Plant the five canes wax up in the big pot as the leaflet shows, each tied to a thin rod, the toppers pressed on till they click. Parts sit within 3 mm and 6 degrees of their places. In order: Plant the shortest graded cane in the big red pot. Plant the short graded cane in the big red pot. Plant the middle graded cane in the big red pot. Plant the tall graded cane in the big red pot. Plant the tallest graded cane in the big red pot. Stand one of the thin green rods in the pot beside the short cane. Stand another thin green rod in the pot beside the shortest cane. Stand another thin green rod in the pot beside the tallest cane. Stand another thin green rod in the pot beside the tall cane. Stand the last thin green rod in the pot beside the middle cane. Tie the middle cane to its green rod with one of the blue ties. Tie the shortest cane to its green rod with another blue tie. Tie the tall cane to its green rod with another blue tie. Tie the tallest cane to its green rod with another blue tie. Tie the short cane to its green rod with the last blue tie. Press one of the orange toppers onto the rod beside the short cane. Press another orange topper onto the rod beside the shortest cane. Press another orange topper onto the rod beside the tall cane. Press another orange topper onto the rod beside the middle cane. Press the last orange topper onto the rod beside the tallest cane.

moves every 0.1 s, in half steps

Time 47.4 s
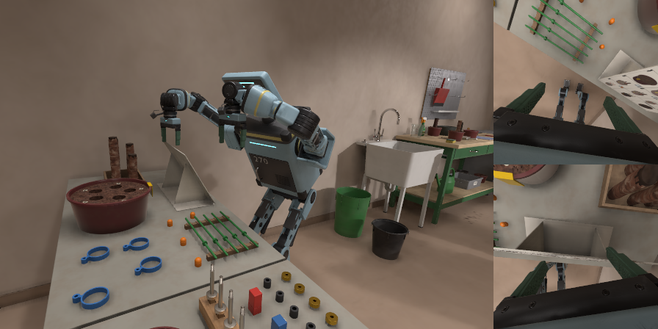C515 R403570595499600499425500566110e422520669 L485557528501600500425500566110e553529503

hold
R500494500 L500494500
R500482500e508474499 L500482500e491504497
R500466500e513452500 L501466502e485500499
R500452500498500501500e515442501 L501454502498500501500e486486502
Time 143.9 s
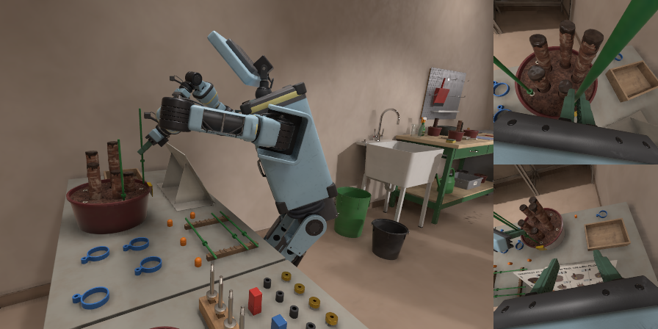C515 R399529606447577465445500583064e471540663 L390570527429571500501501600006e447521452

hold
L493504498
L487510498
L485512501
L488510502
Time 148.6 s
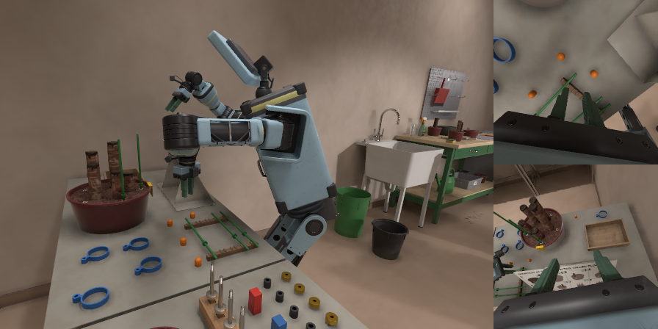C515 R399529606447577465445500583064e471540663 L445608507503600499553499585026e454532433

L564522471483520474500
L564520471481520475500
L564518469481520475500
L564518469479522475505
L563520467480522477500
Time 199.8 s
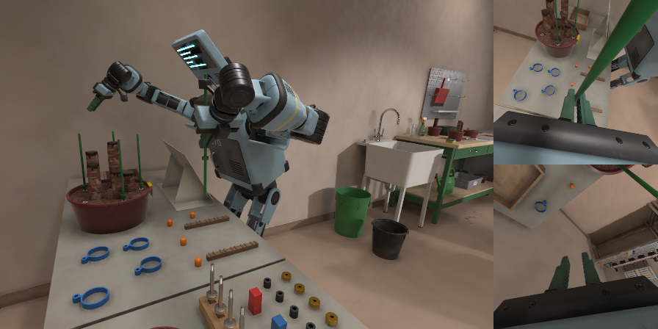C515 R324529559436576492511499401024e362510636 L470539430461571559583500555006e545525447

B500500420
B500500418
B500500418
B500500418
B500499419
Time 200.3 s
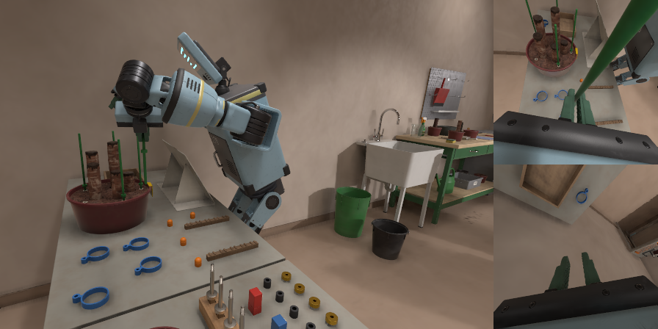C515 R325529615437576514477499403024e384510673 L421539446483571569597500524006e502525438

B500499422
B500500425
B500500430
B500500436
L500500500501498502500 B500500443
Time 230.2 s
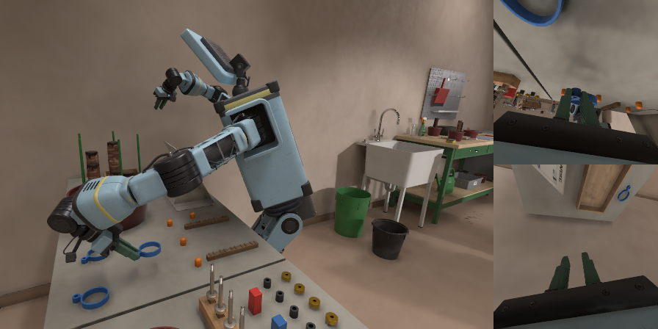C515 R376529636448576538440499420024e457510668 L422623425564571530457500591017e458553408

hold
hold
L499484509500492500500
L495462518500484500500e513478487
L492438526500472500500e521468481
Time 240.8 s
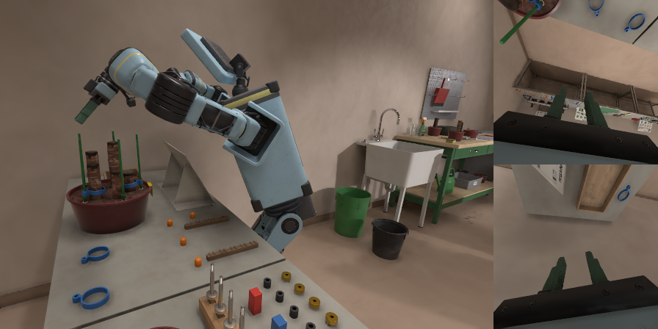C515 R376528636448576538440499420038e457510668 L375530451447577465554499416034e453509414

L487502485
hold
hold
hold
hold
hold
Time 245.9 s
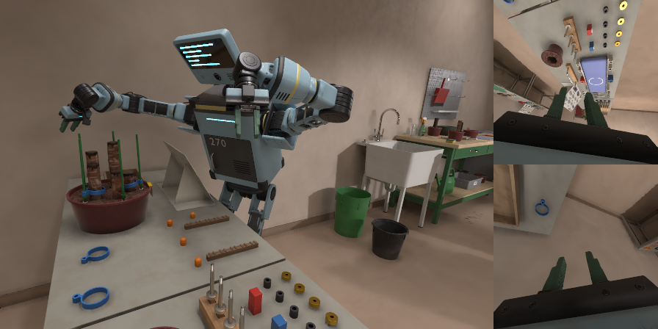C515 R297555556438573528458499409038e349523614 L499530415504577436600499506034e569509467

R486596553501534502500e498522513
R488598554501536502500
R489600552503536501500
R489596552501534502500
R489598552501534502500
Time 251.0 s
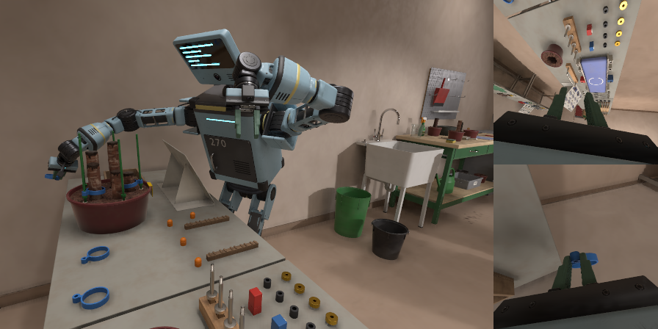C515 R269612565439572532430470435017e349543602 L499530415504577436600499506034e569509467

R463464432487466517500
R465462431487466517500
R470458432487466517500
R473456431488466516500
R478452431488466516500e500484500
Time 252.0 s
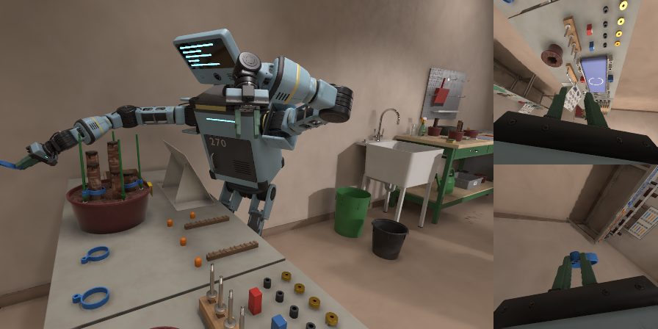C515 R257588529418550473492443418017e348539602 L499530415504577436600499506034e569509467

R506446435493466517500
R509448438495466516500
R514448441495466516500
R519446441495464516500
R524448444497464516500
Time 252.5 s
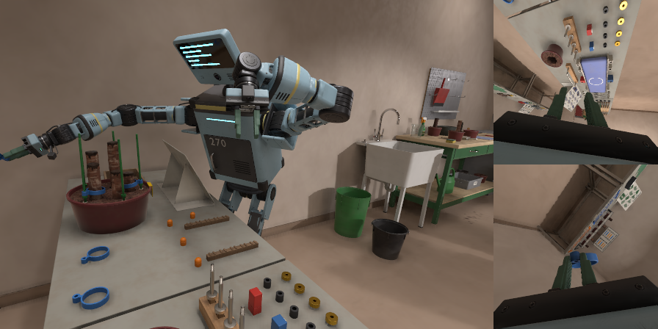C515 R260575514423537448523441423017e348537601 L499530415504577436600499506034e569509467

R527450447497466518500
R530450450497466518500
R535452451497466518500
R538452456499466517500
R541456459501464516500
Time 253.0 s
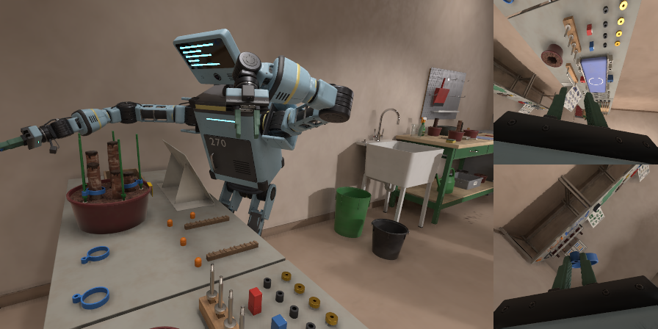C515 R269561499440524424558447438017e348533601 L499530415504577436600499506034e569509467

R544456461501464516500
R541462466501468516500
R527478481501480510500
R511492494
R502498499
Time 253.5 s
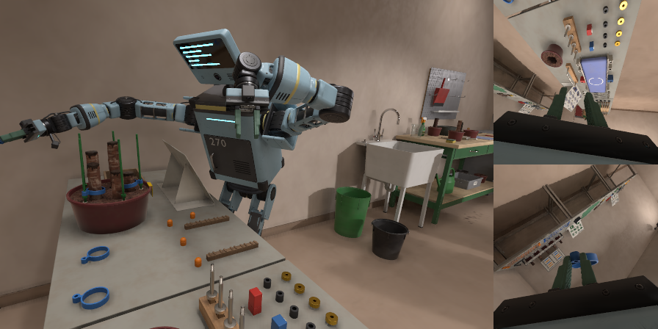C515 R277553492456519412576455452017e349528599 L499530415504577436600499506034e569509467

hold
R502500499501498502500
R519486488502486508500
R539472479502472514500
R553466475503466516500
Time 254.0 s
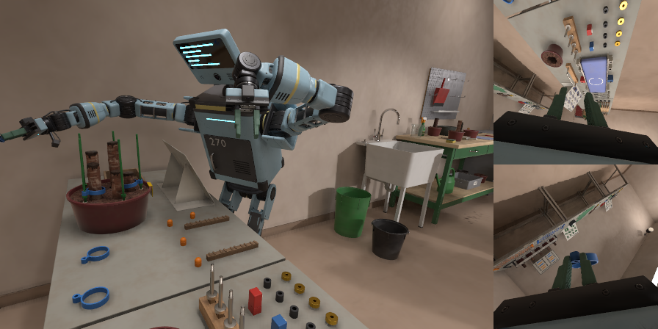C515 R281550490464518408583460460017e349526599 L499530415504577436600499506034e569509467

R556470478503466516500
R557470482504466518500
R557474488504464518500
R558476492503464516500
R557478494505464515500
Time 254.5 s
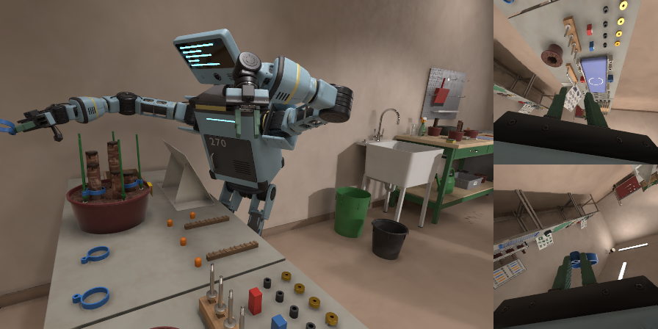C515 R295543485489518402595474485017e349522598 L499530415504577436600499506034e569509467

R558480498507464515500
R558484502507466515500
R557488507507466517500
R556490509507466517500
R553492514506466517500
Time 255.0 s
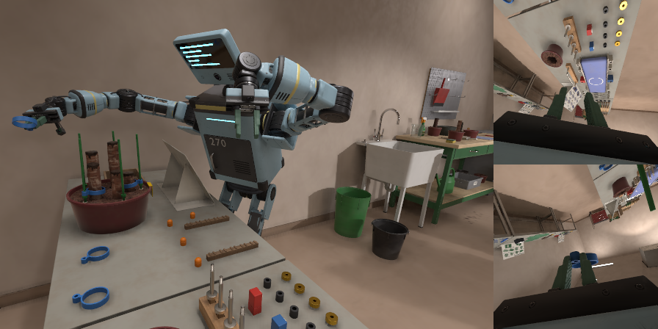C515 R311538486520526405598490517017e350518597 L499530415504577436600499506034e569509467

R552494519505466515500
R550496524505466515500
R548496526507464517500e499500498
R546498531507464517500
R543502535509466514500
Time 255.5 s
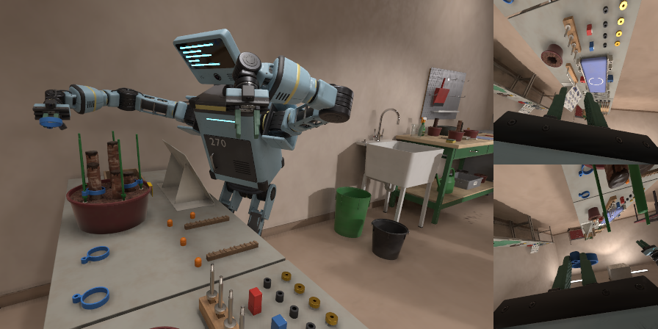C515 R325538492543536417588502547017e350517597 L499530415504577436600499506034e569509467

R541500537511466515500
R538502540511466515500
R533502544511466515500
R530502547511466515500
R527502550513466515500
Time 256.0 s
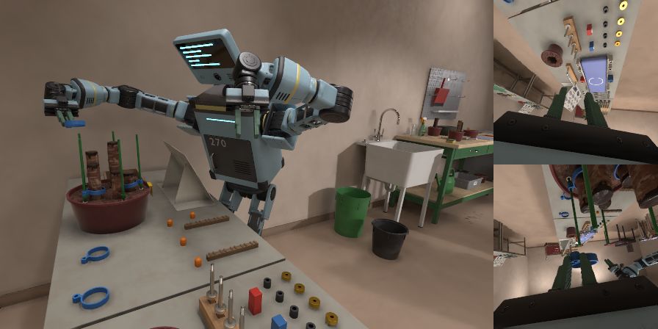C515 R334538502558549435571507570017e351514596 L499530415504577436600499506034e569509467

R524502555515468514500
R521500558515468514500
R519500559517468513500
R516502556517470513500
R512502551514474512500
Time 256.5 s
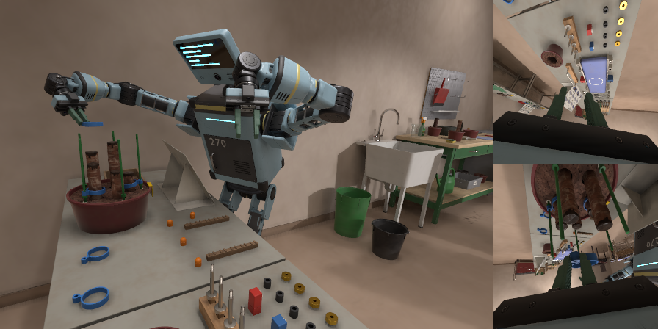C515 R340539517566565462547504588017e352510597 L499530415504577436600499506034e569509467

R509512535511482509500
R504520520508490504500
R502516508
R501508502500498500500
hold
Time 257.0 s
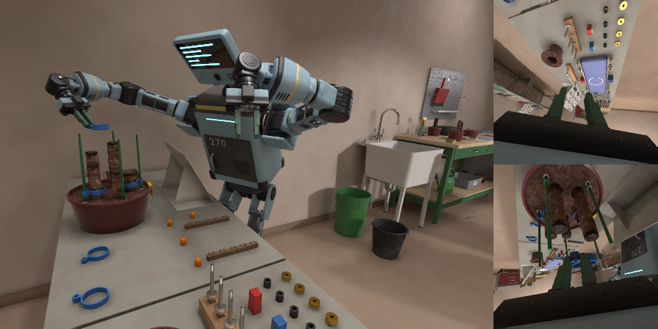C515 R341542524566571475536500593017e352510598 L499530415504577436600499506034e569509467

hold
R494500487
R486502475
R480504464
R477504461
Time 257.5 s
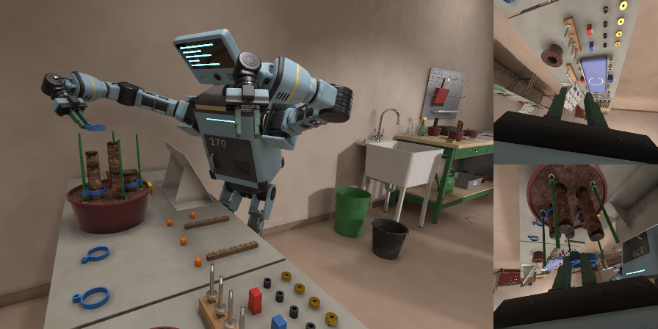C515 R339542519566571475536500593017e353511591 L499530415504577436600499506034e569509467

R483504466498502501500
R488504476
R493508490
R497514497
R500520500
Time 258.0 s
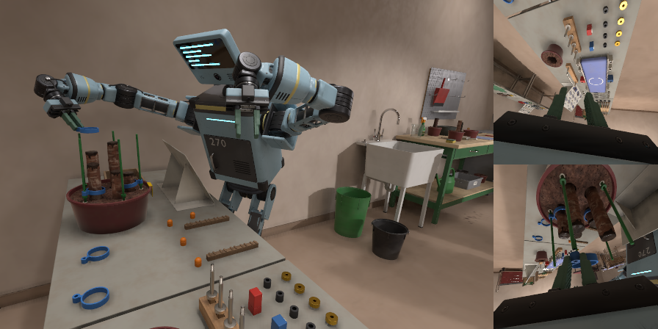C515 R336544514566570474536501593017e354514582 L499530415504577436600499506034e569509467

R500520500
R500518500
R500516500
hold
hold
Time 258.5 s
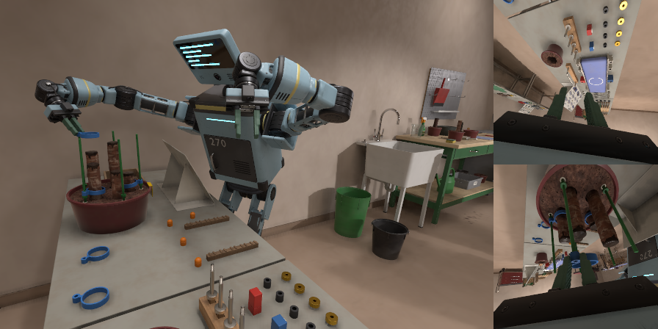C515 R336549514566571474536501593017e354515583 L499530415504577436600499506034e569509467

hold
R500522500
R500546500
R498570501
R496580501
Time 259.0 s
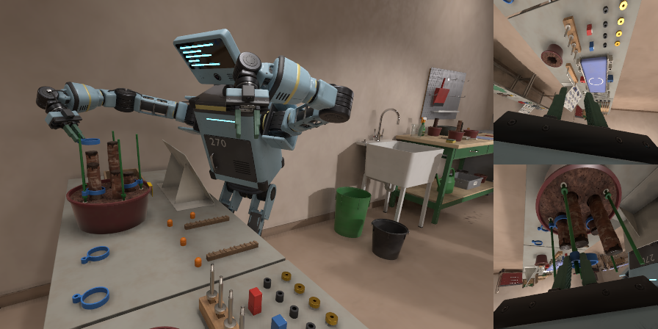C515 R336555514566571474536501593017e352519584 L499530415504577436600499506034e569509467

R498588501e492532496
R498588501
R498590501
R496590501
R498588501
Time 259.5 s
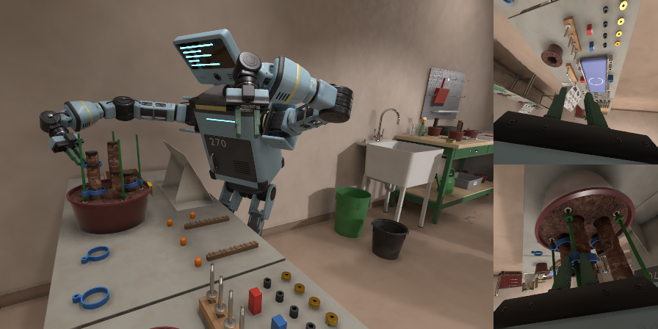C515 R335581514566570474536501593017e351529583 L499530415504577436600499506034e569509467

R498582501
R498566501
R500550500
R500536500
R500526500
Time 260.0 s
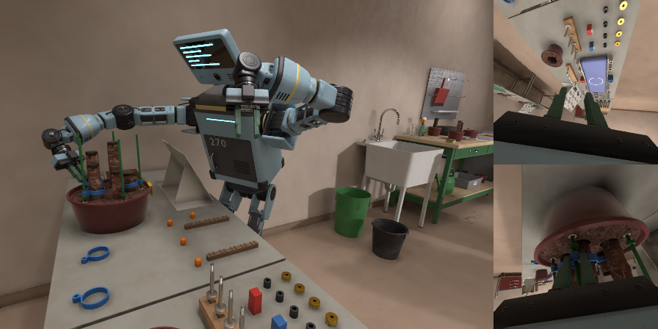C515 R335598514566571474536501593017e352538580 L499530415504577436600499506034e569509467

hold
R500504500500500500517
hold
hold
hold
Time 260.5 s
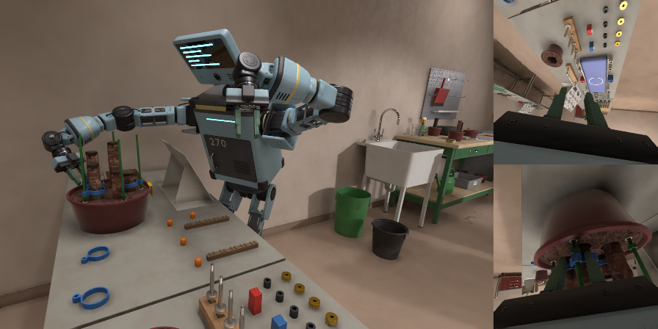C515 R335599514566571474536501593034e353540579 L499530415504577436600499506034e569509467

hold
hold
R485486505 L489514493502504499507
R471470514501498502500 L478532484503510501522
R469450527502494506500 L464552474505518503500
R477436541503492510500e488444533 L456564468507522502519
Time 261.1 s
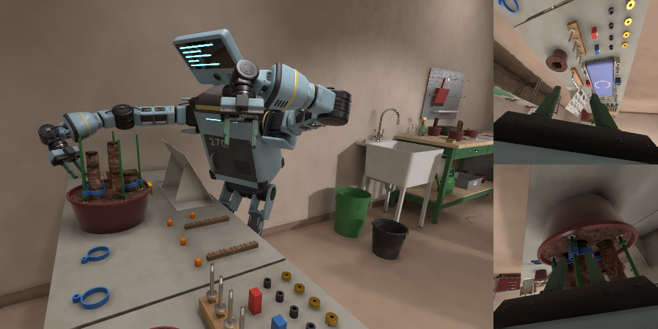C515 R330593517565572475535501594034e353538579 L495536412499579438600500499056e568512465

R496436552507490515500e481430565 L454564469506522500500
R515446552506486517500e483440583 L457558472506520500500
R525448551504484520500e488448588 L460554473507518502512
R530440555505482522500e495450588 L460556473506518500500
R532428555506480525500 L462552474504518501505
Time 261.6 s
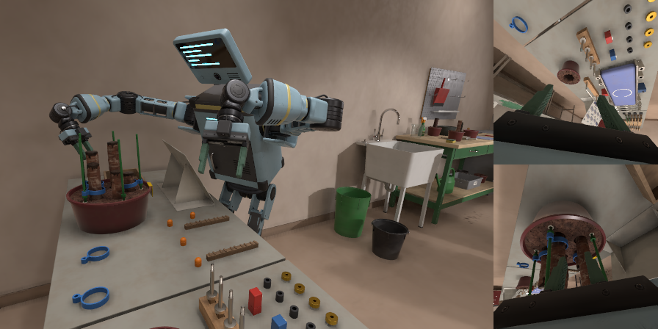C515 R335575533552584488521501598034e349521600 L482554404488583445598500479088e561517462

R531426543507478527500 L472542480504514501500
R527422525505478528500 L481524487503510501500
R523422505502478527500 L492510494
R518422486502478527500 L497504499
R515422468501478529500
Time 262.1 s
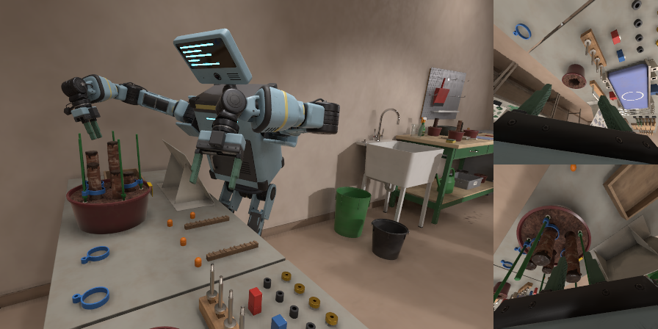C515 R341557536532595498503501600034e351511608 L479558401484584448596501473088e558520460

R510422453499478530500
R508422441498478528500
R506426435498480526500
R504434436497482524500
R502442442496484520500
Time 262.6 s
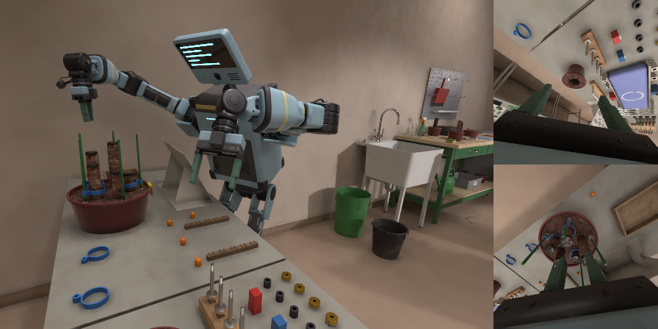C515 R343537521508600501484501599034e357499593 L479559401484584448596501473088e558520460

R501460458496488514500
R500476475497494509500
R499490490
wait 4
R500500500 L502500499
hold
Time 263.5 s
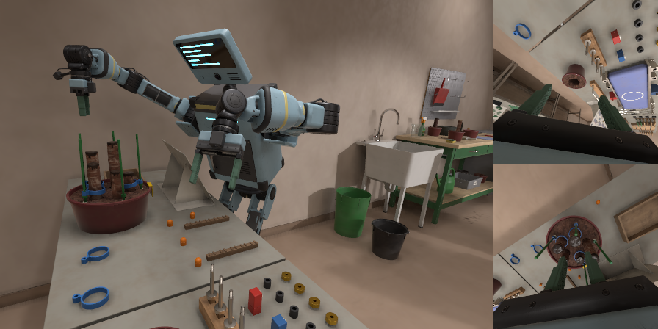C515 R343530515500600499478501598034e360495588 L479559401484584448596501473088e558520460

hold
hold
B502500493
B506498478
B512496459
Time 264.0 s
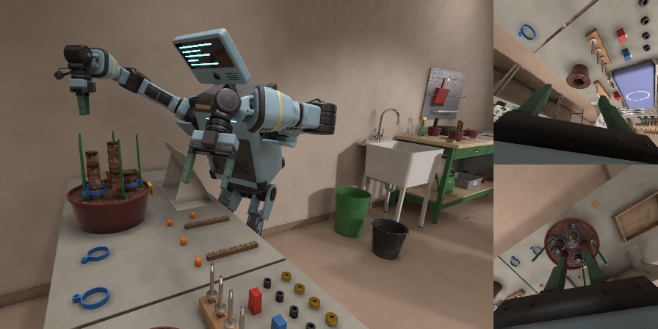C515 R341530518500600499481501598034e360495590 L474558401483584448596502471088e555520458

L496502499 B516495446
B517494440
B516494443
R503498501500498500500 B513495453
B508497470
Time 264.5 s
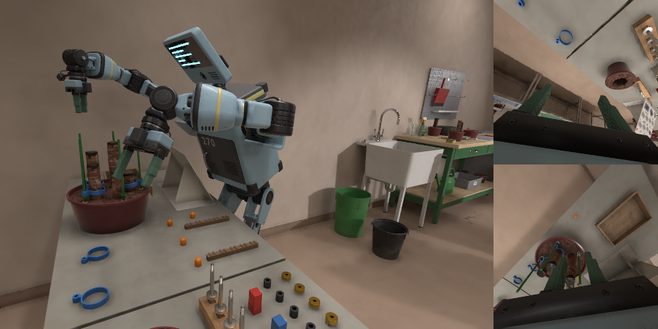C515 R322531546500600499501501600034e356495611 L427559404472584453587501451088e521520443

hold
hold
hold
hold
hold
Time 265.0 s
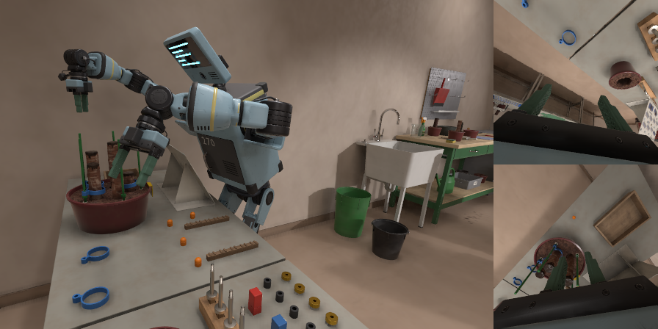C515 R322530547500600499502501600034e356495613 L427559404472584453587501451088e518520442

L491518499500504500500
L486540494498510501500
L478568490496516501500
L469584489496520501500
L465594490496522501500
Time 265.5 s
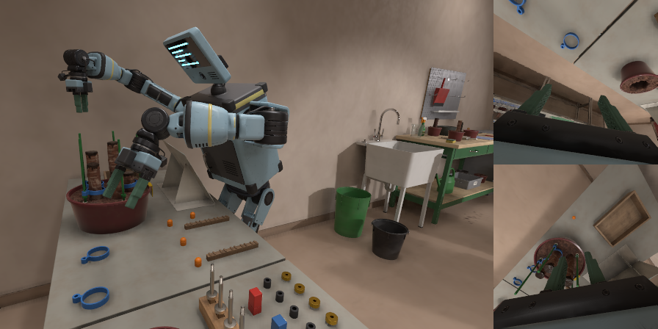C515 R322530547500600499502501600034e356495614 L421574402466583455580501440088e516526441

L463596491495522504500
L465596488495522504500e481540500
L467596488495524504500e477540501
L465594488495524504500e474544504
L465596488495522504500e468548506
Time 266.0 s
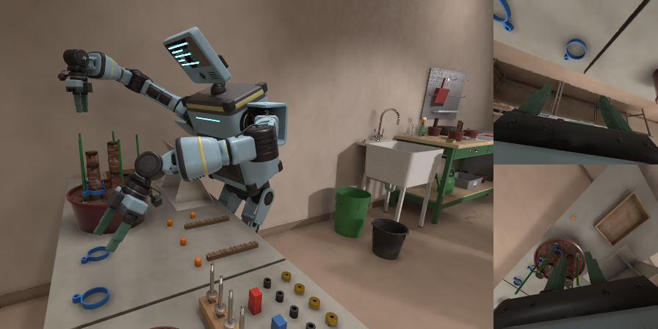C515 R322530547500600499502501600034e356495614 L411600399454580460565500424088e510538442

L465596490495522504500
L467596490497522503500
L470586491497520505500
L477576493497516505500
L486558496
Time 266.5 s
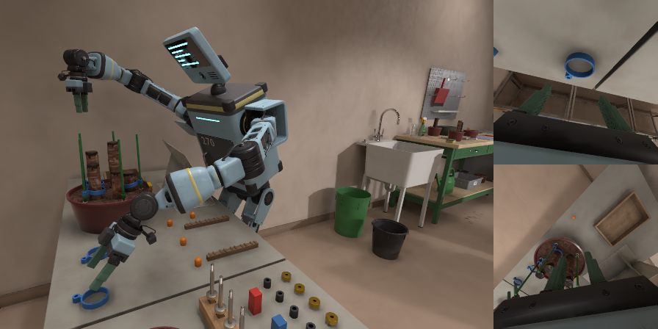C515 R322530547500600499502501600034e356495614 L404623397446577467551500414088e500552445

L493538498498502501500
L497518499
hold
L500500500
hold
L500504500
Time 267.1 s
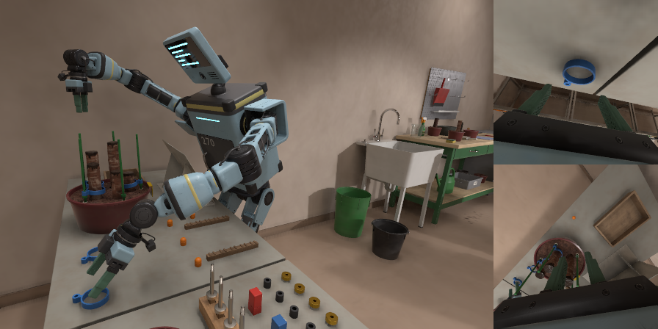C515 R322530547500600499502501600034e356495614 L403627397445577467551499414088e498555446

L499522503
L497540503
L499546503
L500538500
L500522500
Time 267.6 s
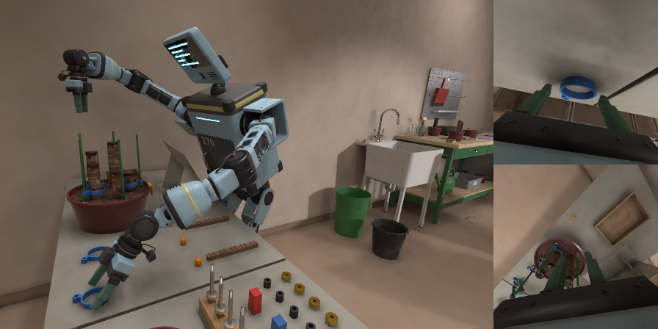C515 R322530547500600499502501600034e356495614 L403636398445577467551500414088e495560449

hold
L500500500
L501502502500500500460
L500502500500500500460
L500500500500498500460
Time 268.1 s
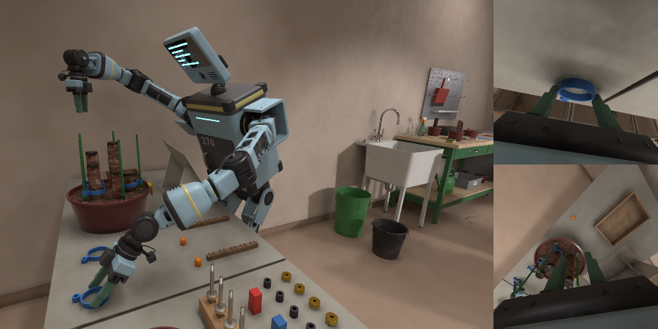C515 R322530547500600499502501600034e356495614 L403637398445577467552500414064e494561449

L500500500500500500460
L500496500500500500490
L500484500500500500490
L500468500500500500490
L502452499e516466484
